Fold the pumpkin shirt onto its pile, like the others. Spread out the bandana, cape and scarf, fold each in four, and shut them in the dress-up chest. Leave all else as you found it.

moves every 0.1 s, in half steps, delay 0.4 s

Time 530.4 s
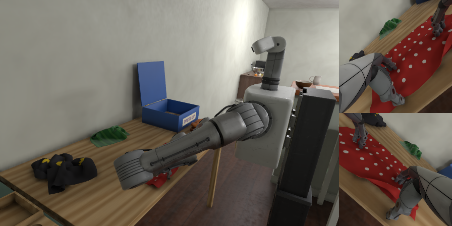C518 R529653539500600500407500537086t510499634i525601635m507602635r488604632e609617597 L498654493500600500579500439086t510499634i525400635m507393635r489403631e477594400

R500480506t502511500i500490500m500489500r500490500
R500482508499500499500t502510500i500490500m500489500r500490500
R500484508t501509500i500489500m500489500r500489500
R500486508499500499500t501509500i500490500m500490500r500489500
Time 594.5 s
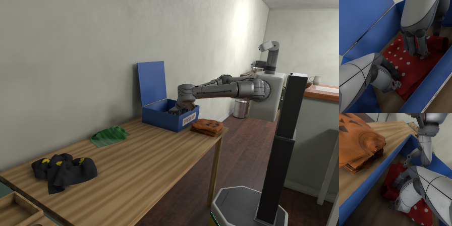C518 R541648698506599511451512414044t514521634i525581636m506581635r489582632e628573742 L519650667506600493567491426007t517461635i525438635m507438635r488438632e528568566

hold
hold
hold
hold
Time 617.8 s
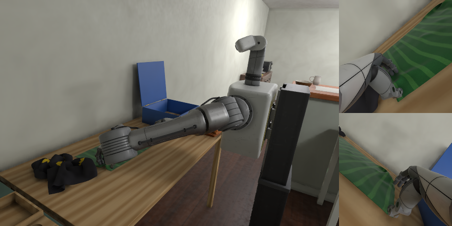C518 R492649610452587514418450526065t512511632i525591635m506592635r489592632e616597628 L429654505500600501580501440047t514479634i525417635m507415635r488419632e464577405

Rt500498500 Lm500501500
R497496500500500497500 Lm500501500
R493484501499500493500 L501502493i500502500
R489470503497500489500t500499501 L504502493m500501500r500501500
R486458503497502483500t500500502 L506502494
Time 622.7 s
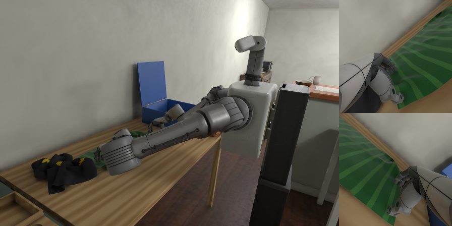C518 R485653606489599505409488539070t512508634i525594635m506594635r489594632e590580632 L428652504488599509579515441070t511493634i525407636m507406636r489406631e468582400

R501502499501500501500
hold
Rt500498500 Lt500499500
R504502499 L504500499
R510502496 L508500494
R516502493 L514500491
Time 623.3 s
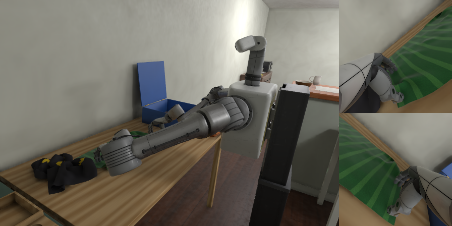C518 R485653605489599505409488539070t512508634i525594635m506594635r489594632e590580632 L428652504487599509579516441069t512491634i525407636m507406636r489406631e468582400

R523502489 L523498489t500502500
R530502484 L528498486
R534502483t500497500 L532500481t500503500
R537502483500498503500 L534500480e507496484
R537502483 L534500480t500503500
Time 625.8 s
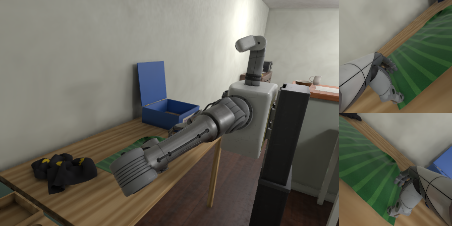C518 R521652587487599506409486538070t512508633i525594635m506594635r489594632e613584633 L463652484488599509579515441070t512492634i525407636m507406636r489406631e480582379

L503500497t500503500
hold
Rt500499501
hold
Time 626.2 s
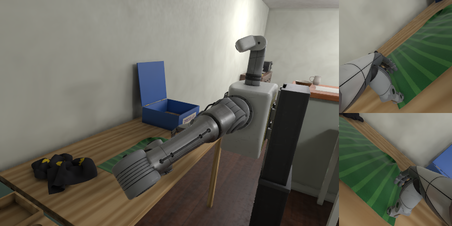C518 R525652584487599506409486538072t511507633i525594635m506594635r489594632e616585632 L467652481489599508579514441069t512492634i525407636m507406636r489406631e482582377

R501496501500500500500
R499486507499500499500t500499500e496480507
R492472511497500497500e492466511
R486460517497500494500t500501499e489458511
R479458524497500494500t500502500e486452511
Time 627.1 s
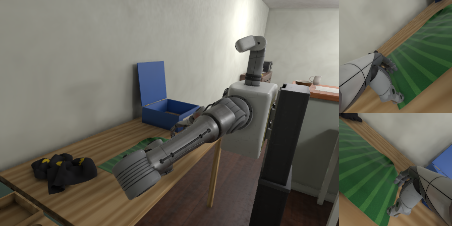C518 R523646587490599504408490538071t511507634i525594635m506594635r489594632e615579634 L467652481489599508579514441070t511493634i525407636m507406636r489406631e482582377

R456472547496502490500
R454476547496502490500
R452480545496502490500
R452486545496504490500e460474500 Lt500500499
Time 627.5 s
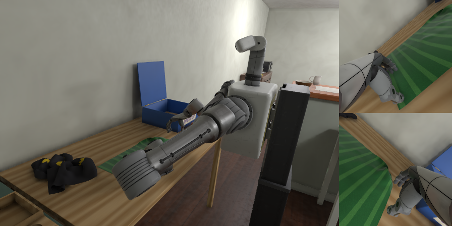C518 R516640595497600501408497540070t512508634i525594635m506594635r489594632e611569636 L467652481489599508579514441071t511493634i525407636m507406636r489406631e482582377

R452490543497504492500
R454494541497506492500
R454496541496508493500
R455496540497508494500
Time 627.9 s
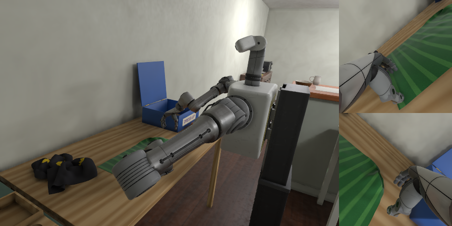C518 R506636604506600497409506541070t512508634i525594635m506594635r489594632e604562637 L467652481489599508579514441071t511493634i525407636m507406636r489406631e482582377

R458494534499508496500 Lt500499501
R465496527499506496500
R472496520500504497500
R483498514501504499500
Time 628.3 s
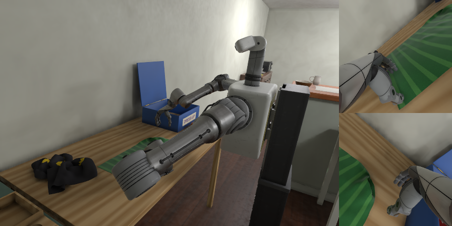C518 R496635613512599493412514545070t512508634i525594635m506594635r489594632e596559636 L467652481489599508579514441071t512493633i525407636m507406636r489406631e482583377

R494498506500502500500
hold
R503498500 Lt500498501
hold
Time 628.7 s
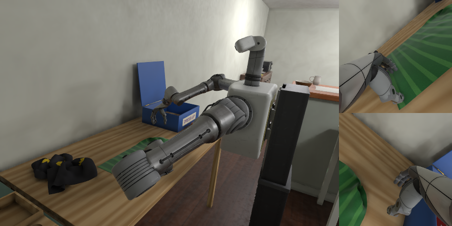C518 R489635619515598491414517548070t512508634i525594635m506594635r489594632e588559635 L467652481489599508579514441070t511493634i525407636m507406636r489406631e482582377

Lt500498500
hold
R501500501
hold
hold
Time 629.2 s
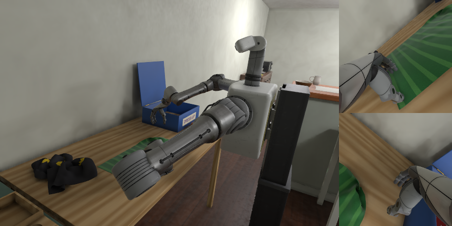C518 R488635619515598491414517549070t512508634i525594635m506594635r489594632e588559635 L467652481489599508579514441069t512492634i525407636m507406636r489406631e482582377

R501500496
R503500489500504500500e493496499
R503498480499506499500 Lt500500499
R503498472499510496500
R505500463499512496500
R505502458496514496500
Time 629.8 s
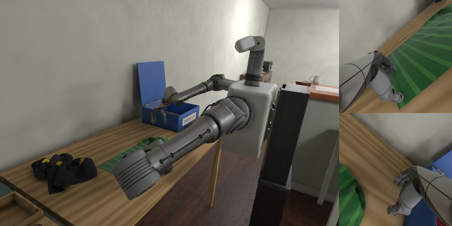C518 R488635619515598491414517549070t512508634i525594635m506594635r489594632e588560635 L467652481489599508579514441069t512492634i525407636m507406636r489406631e482582377

R505504455496516496500 Lt500500501
R504506456497518494500
R504508456497518494500
R504508459496516496500
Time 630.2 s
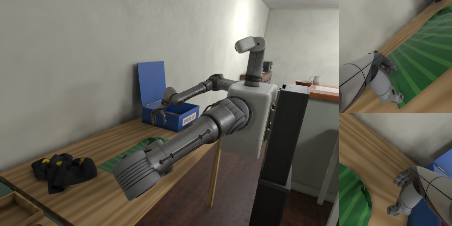C518 R489635614516598489418519554070t512508634i525594635m506594635r489594632e585559634 L467653481489599508579514441069t512492633i525407636m507406636r489406631e482583377

R504508462496516496500
R504510465497516494500
R504512467497518494500
R503516469496516496500
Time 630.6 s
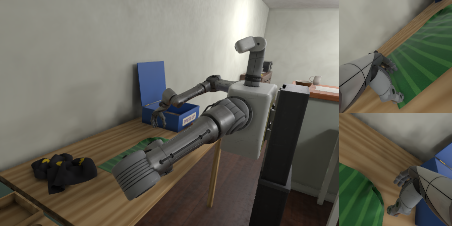C518 R490637604518597484426524564070t512508634i525594635m506594635r489594632e580562633 L467652481489599508579514441069t512492634i525407636m507406636r489406631e482583377

R504520470497516497500 Lt500501500
R503528472497514497500
R503532475499514499500e479520487
R503534480499512499500
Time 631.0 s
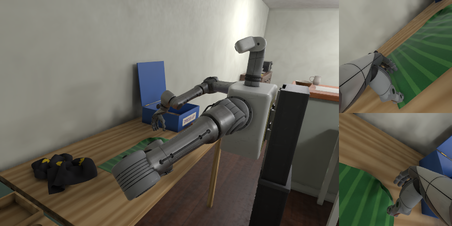C518 R490639597519596480436528571070t512508634i525594635m506594635r489594632e576565631 L467652481489599508579514441069t512492634i525407636m507406636r489406631e482583377

R504532490500508500500
R504528496500504500500
R503520500
R503510500
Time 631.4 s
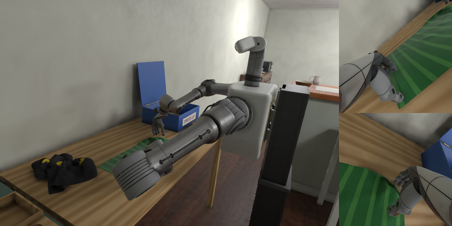C518 R491645591518595475444530577070t512508634i525594635m506594635r489594632e572569629 L467652481489599508579514441069t512492634i525407636m507406636r489406631e482582377

Lt500501500
hold
hold
R503502503
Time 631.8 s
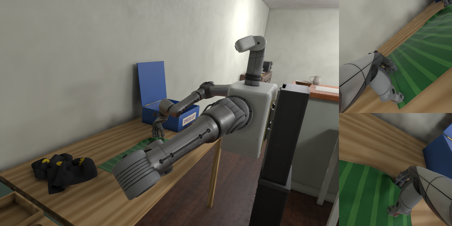C518 R491651589517595475448531580070t512508634i525594635m506594635r489594632e571573627 L467652481489599508579514441069t512492634i525407636m507406636r489406631e482582377

R501502507499502499500 Lt500502500
R499502513
R499502516497502500500i500503500m501500501
R499502518497504500500
R500502523m500501501
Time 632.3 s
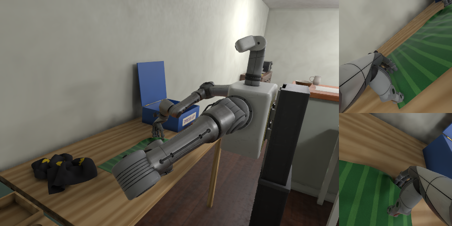C518 R491651590517595475447530580069t512508634i525593635m506594635r489594632e571573627 L467652481489599508579514441069t512492634i525407636m507406636r489406631e482582377

R500502523499504499500i500504500
R503502523i500505500m500503500
R504502521
R504504521500502500500m500504500
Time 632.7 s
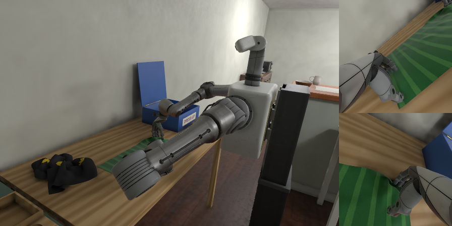C518 R490651592516595474449531580068t512508634i525592635m507592635r489594632e571573628 L467652481489599508579514441069t512492634i525407636m507406636r489406631e482582377

R504504521
R506504523499502499500
R507504521i501504500 Lt500502500
R509504520
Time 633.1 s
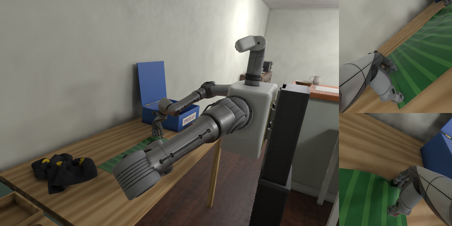C518 R490651597516595473450531581069t512508634i525593635m507593635r489594632e573572628 L467652481489599508579514441069t512492634i525407636m507406636r489406631e482582377

R507504516
R507504513499502499500i500505500
Lt500503500
Ri499505500m499502500
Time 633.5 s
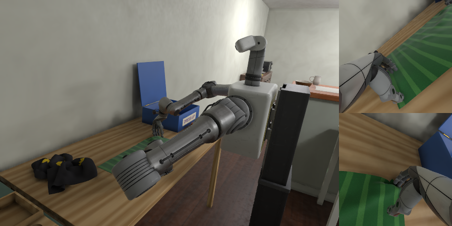C518 R490651601515595473451531582069t512508634i525593635m507594635r489594632e575572629 L467652481489599508579514441069t512492634i525407636m507406636r489406631e482582377

hold
hold
R507504504
R509504508499502501500
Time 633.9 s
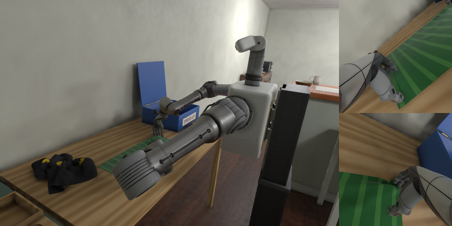C518 R490651603515595473452531582070t512508634i526594636m507594635r489594632e576571630 L467652481489599508579514441070t512492634i525407636m507406636r489406631e482582377

R510504510m500501501
R511504511496502501500
R513504513496502501500
R513504513497502503500i500503500m500501500
R513504510497502503500
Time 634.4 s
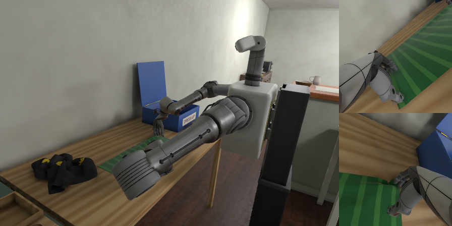C518 R491651604514595473452530582071t512508634i525595636m506595635r489594632e577571630 L467652481489599508579514441070t512492634i525407636m507406636r489406631e482582377

R511504508i499502500
Ri499501499e504494501
R506504503497500500500m500502500 Lt500502499
hold
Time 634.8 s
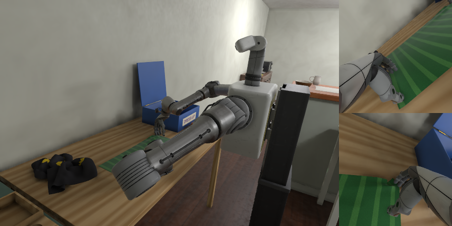C518 R492650606511595471452530582070t512508634i525596636m506594635r489594632e580571631 L467652481489599508579514441070t512493634i525407636m507406636r489406631e482582377

Ri500500501
R504500501t500502500i500497501m500500501r500499500 L503498500t500499501m500502500r500502500
R504492501501498499500t500503500m500499500r500495500 L501486501499504499500t500497501m500501500r500504500
R504482501501496499500t500510500i500493500m500497500r500494500 L499472504497506497500t501489501i500504500m500503500r500505500
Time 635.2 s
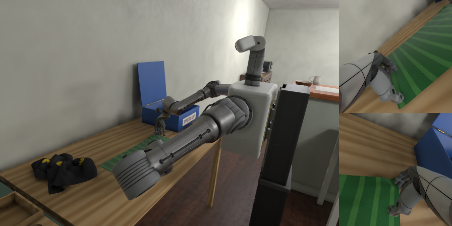C518 R493651607510595470452531582070t512508634i524596635m507593635r489594632e582571632 L467652481489599508579514441070t512493634i525407636m507406636r489406631e482582377

R504468501504494499500t500501500i500499500m500499500r500499500 L496456507497508494500t500498500i500502500m500501500r500501500e482452504
R504458501504490499500i500499500 L496446507494510492500t500494500i500503500m500503500r500501500
R504452499506486500500 L492442511493512493500t499504500i500499500m500500499r500498500
R506452494506482500500e501468504 L490442516493512493500m500500499
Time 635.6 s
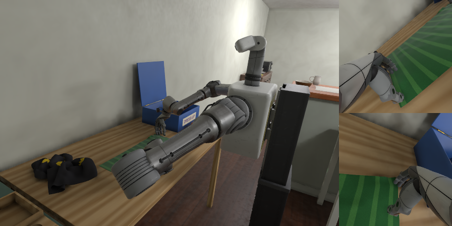C518 R493650607510595471451530582067t512510634i524593636m507592635r489591632e583571632 L467651481490599508578513439068t512491634i525407636m507407636r489408631e482582377

R508452489504478501500e509466506 L485444521493512493500m500499500
R513456484504476501500e511468506 L479446527494510494500
R518456479504474501500 L476448535496510496500
R523458474503474503500 L473450541496512496500
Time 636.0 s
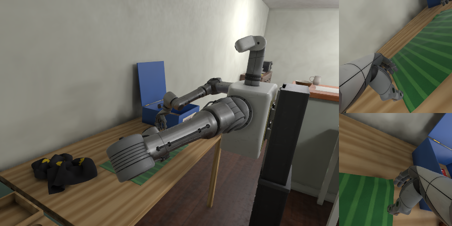C518 R494641607513596475445528579064t512511634i524591636m507591635r489592632e583566633 L465640483495600504574507433062t512487634i525409636m507409635r489409631e478571378

R525458469503472503500 L471454544496512496500
R527462467504472501500 L469458545494510497500
R527464465506474503500 L471460544494510497500
R527466465503474503500 L472464543496512496500
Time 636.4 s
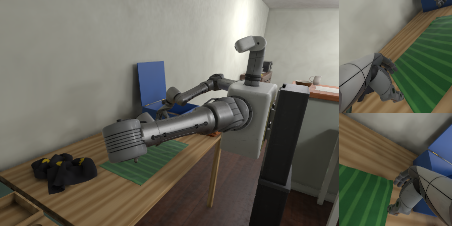C518 R497632604516597481431524568065t512511634i524591636m507591635r489592632e586559634 L461630490499600500569501427065t512490634i525408636m507408635r489408631e474561382

R527468465503472503500 L476470538496512496500e479472544
R524472467503472503500 L480474537496510496500
R522476469501474501500 L483478531496510499500
R521478473501474501500 L487482530499512499500
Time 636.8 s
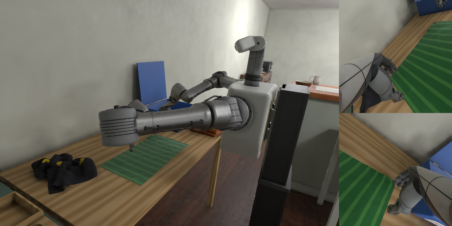C518 R502625597516598488419520554065t512511634i524591636m507591635r489592632e591554635 L454621499503600496562495422065t512490634i525408636m507408635r489408631e468555391

R520480472499472501500 L490484524500514500500
R518480473499472501500 L490484524501514501500
R518482473499472501500 L493486524500514500500
R518484473500474503500e513482501 L493488524500514500500
